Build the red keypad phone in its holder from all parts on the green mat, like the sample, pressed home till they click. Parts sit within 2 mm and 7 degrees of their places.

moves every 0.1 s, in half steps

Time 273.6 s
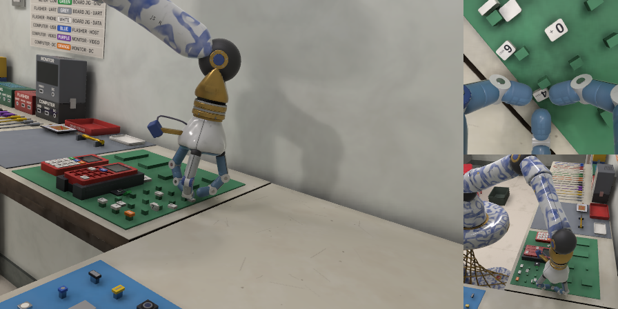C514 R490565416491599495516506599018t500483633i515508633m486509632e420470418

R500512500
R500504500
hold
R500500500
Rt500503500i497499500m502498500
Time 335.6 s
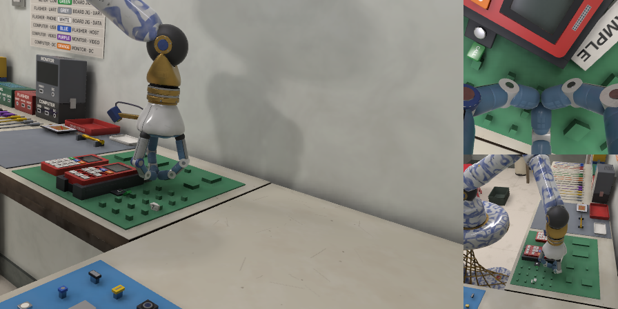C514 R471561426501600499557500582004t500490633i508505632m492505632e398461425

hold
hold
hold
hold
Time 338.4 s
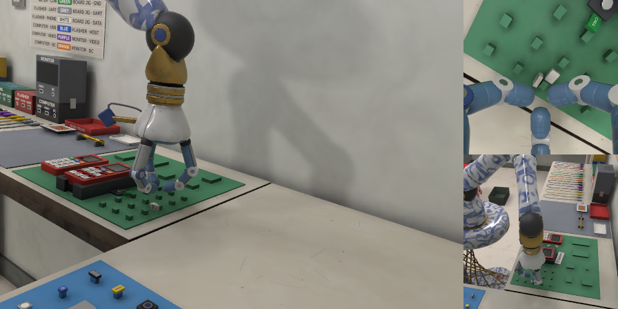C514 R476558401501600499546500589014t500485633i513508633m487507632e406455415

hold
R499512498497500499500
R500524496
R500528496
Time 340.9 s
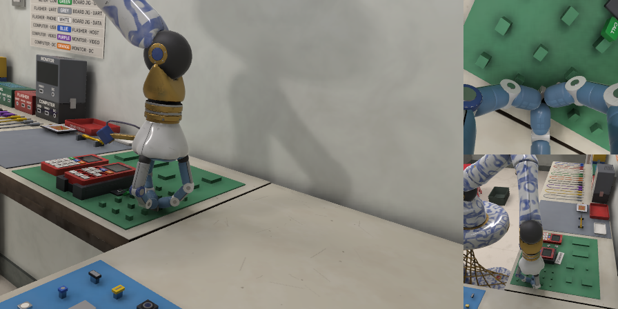C514 R476565400502600498547501589005t500491632i511506633m491505633e409457416

R497476519t500504497i492497495m507497495
R496474537
R492480558
R492490577501500502500e475514528
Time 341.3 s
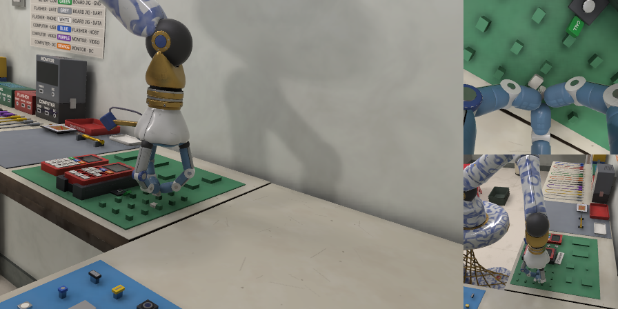C514 R475560408502600498546501589005t500492632i511506633m491505633e404456417

R491500586
R491506586
R491508571
R493510555
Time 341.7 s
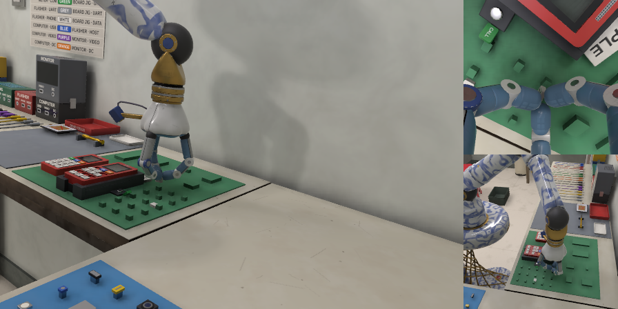C514 R473561426501600498547501588005t500492632i511506633m491505633e400460423

R496510537501500502500
R498508520
R499502509
R499500503
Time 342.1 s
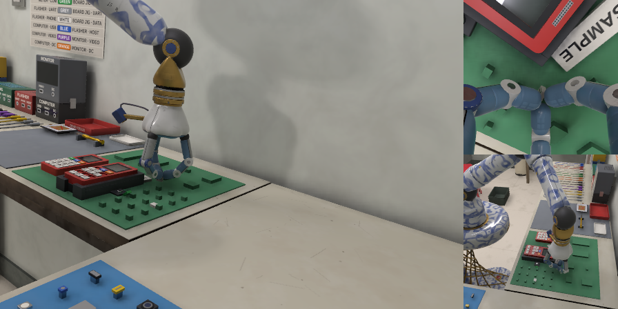C514 R473562431500600498547501588005t500492632i511506633m491505633e400463425

hold
hold
R497506497502500499500
R494512496
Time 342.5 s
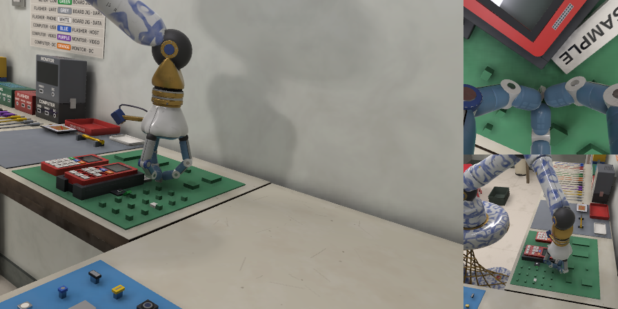C514 R472563431501600499547500588005t500492632i511506633m491505633e400462425

R497510497t500503498i491497494m508497494
R497508499
R500506500
Rt500502499i493498496m506497496
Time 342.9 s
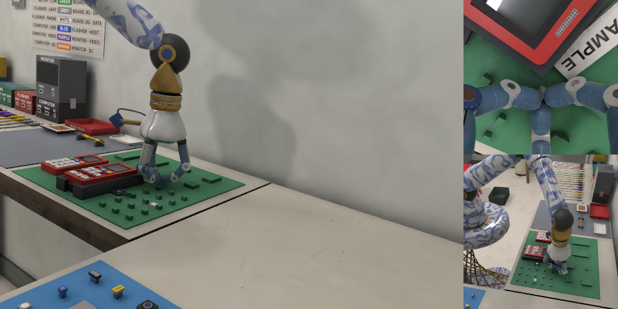C514 R472565431501600499547500588005t500492632i511506633m491505633e400463425

Rt500501500i498499499m502499499
Rt500499500i501500500m499500500
Rt500498500i501501500m499501500
Rt500497500i502501500m498501500
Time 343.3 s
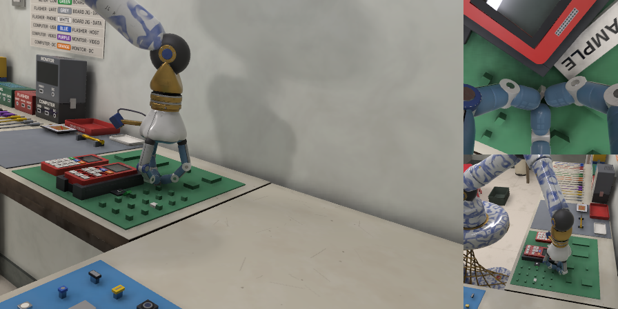C514 R472565431501600499547500588007t500490632i512506633m490506633e400463425

Rt500494500i505503500m495503500
Rt500491500i506504499m493504500
Ri504503499
hold
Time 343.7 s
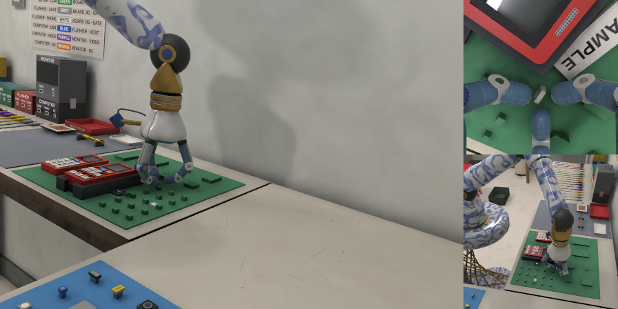C514 R472565431501600499547500589021t500482632i517510633m484509633e400463425

hold
R500502500
R502506504
R502508506
R502506506
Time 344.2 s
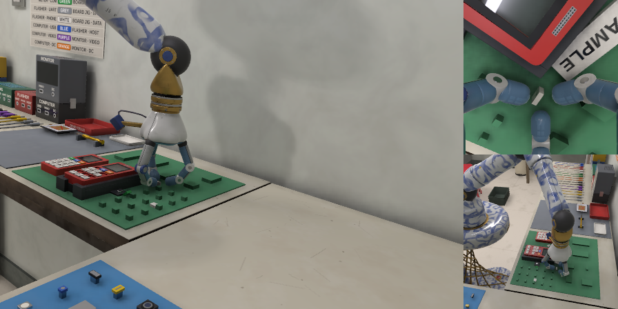C514 R472566431501600499547500588023t500481632i517510633m483510633e401464426

R502502506
R502500506
hold
R503500501
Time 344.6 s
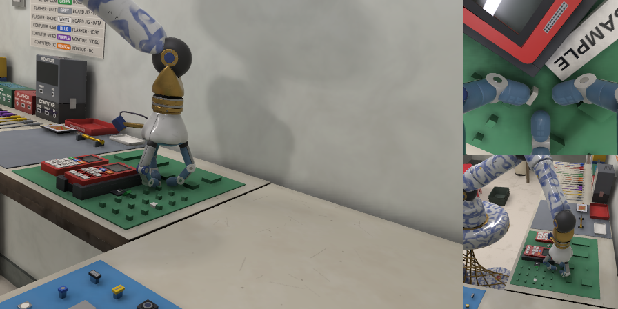C514 R472566432501600499546500589023t500481632i517510633m483510633e401464426

R503498501
R502498504
R502500504
hold
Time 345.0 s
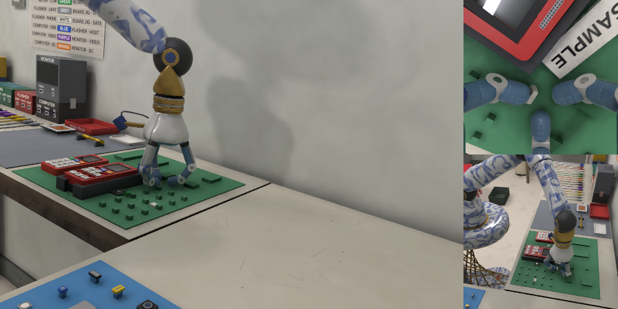C514 R473566433501600499547500589023t500481632i517510633m483510633e401465426

R503500503
Re499506507
R502500504
hold
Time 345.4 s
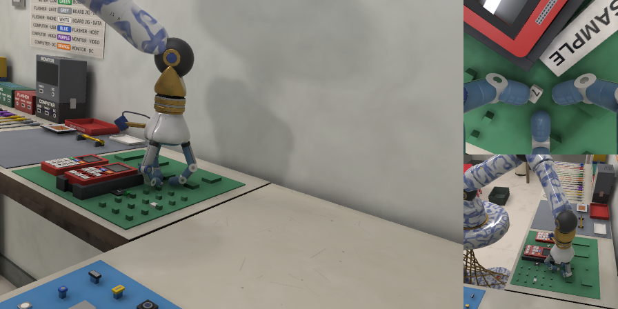C514 R473566434501600499547500589023t500481632i517510633m483510633e401466427

R502500504
hold
R501498502
R501498502
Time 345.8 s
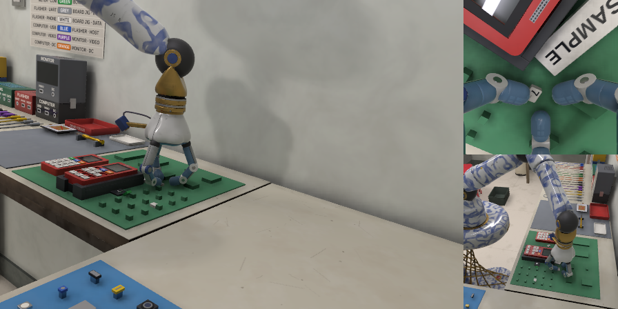C514 R474566434501600499547500589023t500481632i517510633m483510633e402466427

hold
hold
hold
R497500497
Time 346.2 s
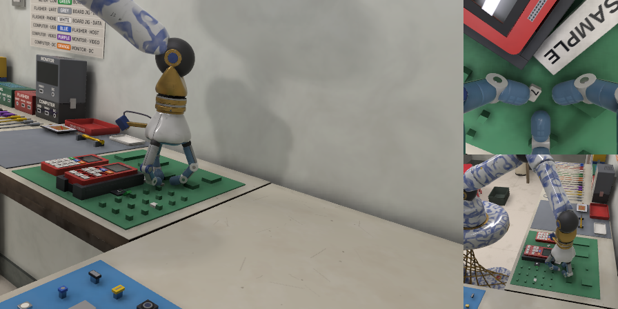C514 R474566434501600499547500589023t500481632i517510633m483510633e402466427

R495502493t500503500i498498500m503498500
Rt500505500i496497500m505497500
hold
R500500500t500504500i496498500m505497500
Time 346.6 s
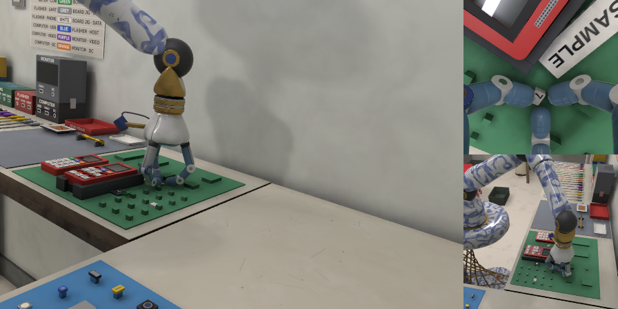C514 R473566433501600499547500588014t500485632i514508633m487507633e401465427

Rt500504500i496498500m504498500
Rt500504500i496498500
Rt500501499i496498498m504498497
Rt500502498i496497497m505497496
Ri496497496
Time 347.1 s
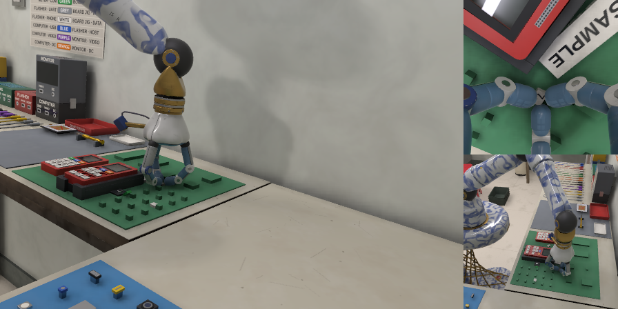C514 R473566433501600499547500589009t500487632i511506633m490506633e401465427

hold
Rt500503498i495498496m505497496
Ri494497496m506496496
Rt500504497i494497495m506496495
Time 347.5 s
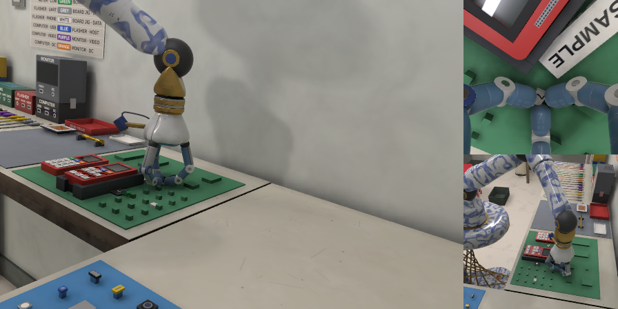C514 R473566433501600499547500589009t500487632i511506632m490506633e401465427

Rt500505497i493496495m507495495
R500492500
R495482498t500506496i492496494m508495494
R483470492500502500500
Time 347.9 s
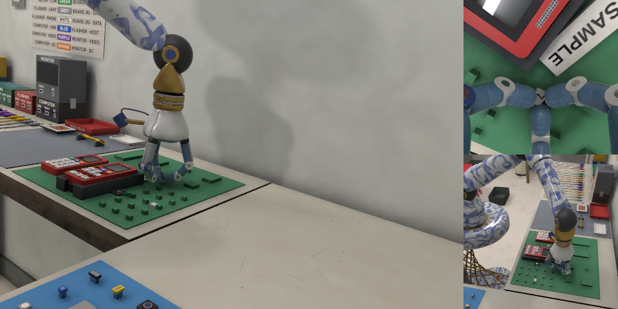C514 R472564433501600499547500588009t500487632i511506632m490506633e401464427

R470462485499504498500
R450458476499506498500
R432458468498506501500i491495494
R418464461498508501500t500507495i490494492m510494492e432448473
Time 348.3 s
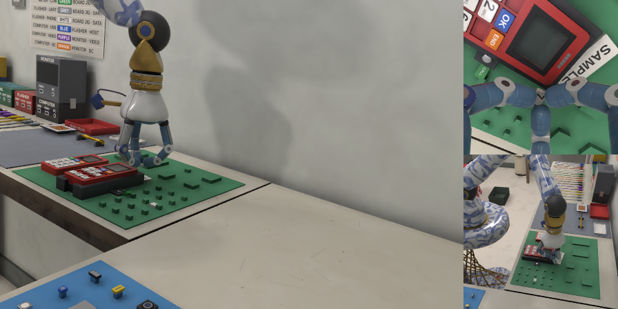C514 R460555427502600499550499586009t500487632i511506632m490506633e391454422

R413470459498510501500t500508494i489494491m511493491e428450468
R415480460498510501500e435456465
R423492461499508503500e446462465
R436508468499506503500e461476475
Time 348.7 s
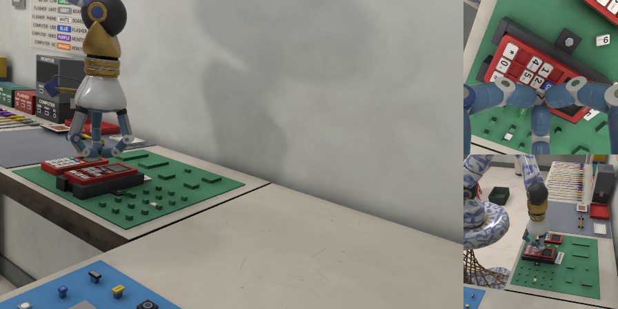C514 R443553419502600500556499583009t500487632i511506632m490506632e377444414

R453518477
R472520486498502501500t500507495i490494492m510494492
R488516492498502501500t500506496i492495494m508495494
R497508497
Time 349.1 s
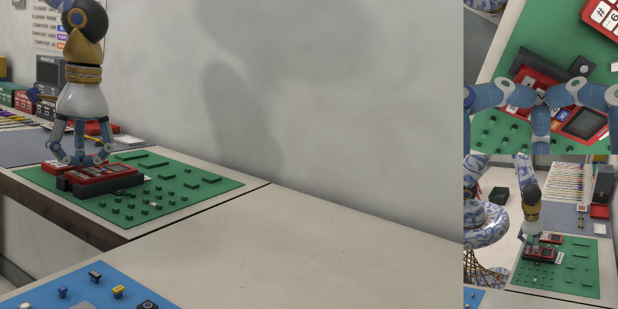C514 R438556416501600499557500582009t500487632i511506632m490506633e374442412

hold
hold
hold
R501506502
R501512502501500502500
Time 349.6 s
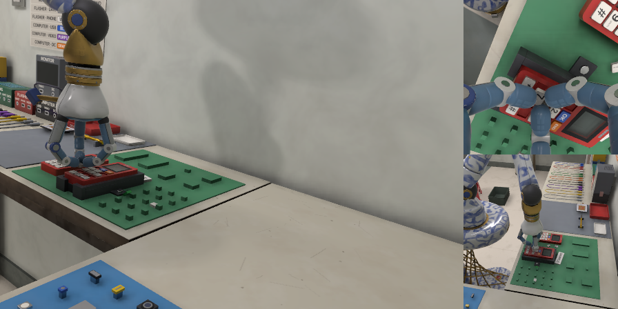C514 R438557416501600499557500582009t500487632i511506632m490506633e374443413

R502512499
R502510499
R500506500
R500504500t500504497i494496496m506496496
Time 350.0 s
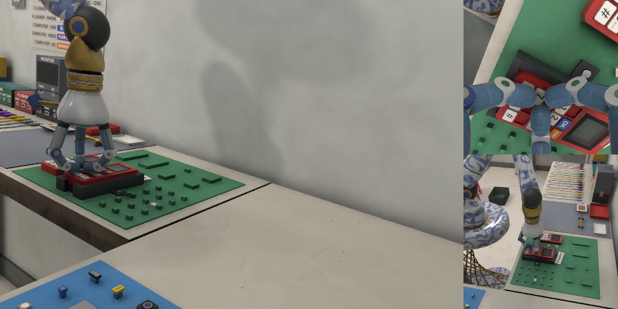C514 R438559416500600499557500582009t500487632i511506632m490506632e376444414

Rt500501499i498499499m502499499
Rt500499500i500501500m499500500
R500498500t500499500i501501500m499501500
R500496500t500501500i499500499m501499499
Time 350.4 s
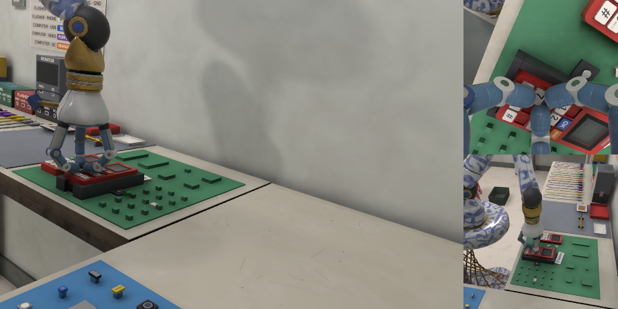C514 R438559416501600499557500582010t500486632i511507632m489506632e376444414

R497494499t500504498i495497497m505497497
R497494497t500506497i492495495m508495495
Rt500501501i500500501m501500501
Rt500502502i498499503m502499503
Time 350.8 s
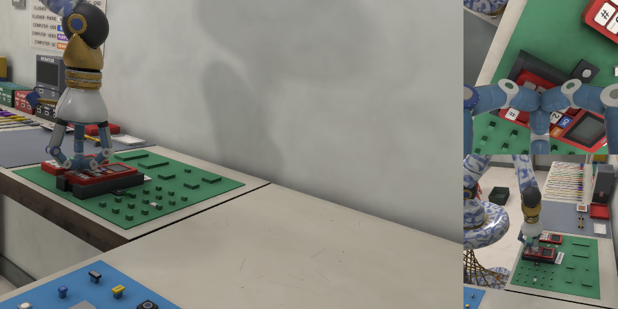C514 R438558416500600500557500582001t500490630i508504630m493503630e375443413

R500502500t500502502
Rt500504501i497498501m503498501
R500504500t500505500i496498500m503498500
R500508500t500502498i496498497m504498497
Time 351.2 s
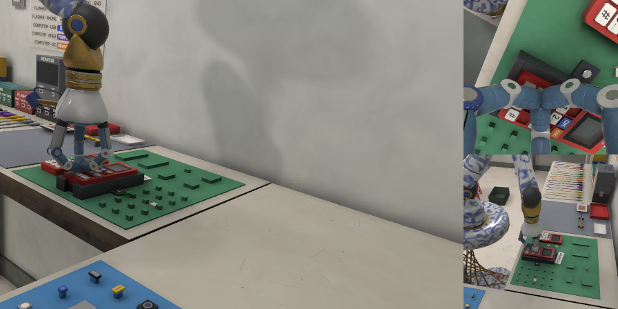C514 R438559416500600499557500582000t500492634i507504634m494503634e376443413

R500510500t500503498i495498497m505497497
R500512500t500506495i491495493m509495493
Rt500510494i487493490m514493490
Rt500511493i485492489m515492489
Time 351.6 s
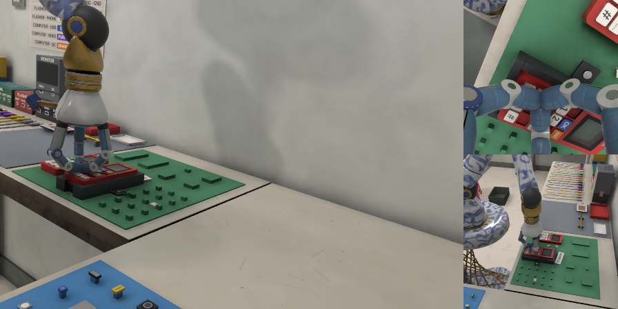C514 R438559416501600500557500582000t500493632i507503633m494503633e376443414

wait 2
Ri487493490
R500506500
R500498500
R500490500t500508494m513493490
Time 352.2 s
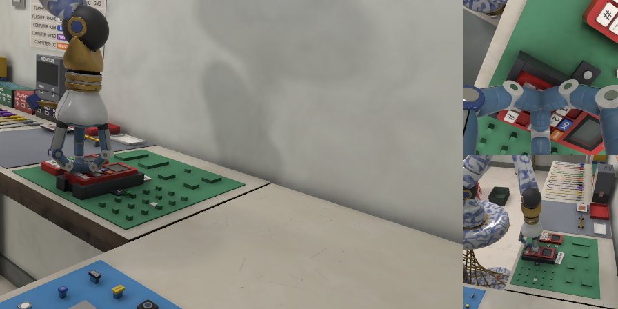C514 R438559416500600499557500582000t500494632i506503632m495503633e376443413

R506484498t500503496i493496493m507496493
R515486494500496500500t500493499i504503498m496503498
R527492491500488500500t500486501i512507500m488507500
R538496486500478500500t500487502i512508501m487508501e529504503
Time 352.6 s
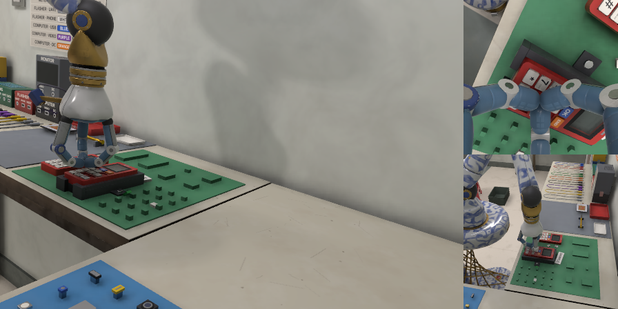C514 R441557415500600499554500584006t500487631i509505631m491505631e378442412

R549498481500464500500e541506500
R558500477500452500500e551506493
R561502476500442500500e555506487
R561502476499436498500i501500500e555506485
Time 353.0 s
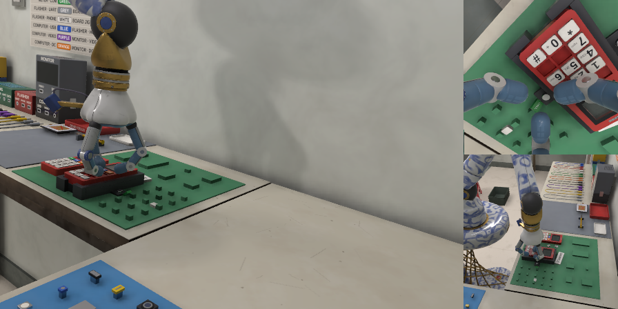C514 R452557411500600499523501597027t500479633i518511632m481511633e388444411

R560502477499434498500e553506486
R560504477499434498500e554508483
R558506477502442499500e550510485
R552506480502452499500e545512487
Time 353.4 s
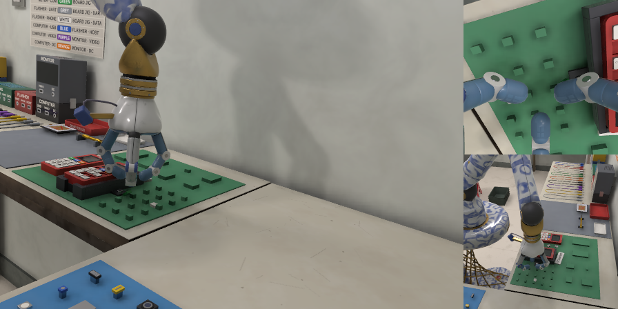C514 R465557406501600499476501597027t500479633i519511632m481511633e400446408

R543506484499464498500e537512489
R534506488499476498500e527510493
R522506491500488500500
R513504494
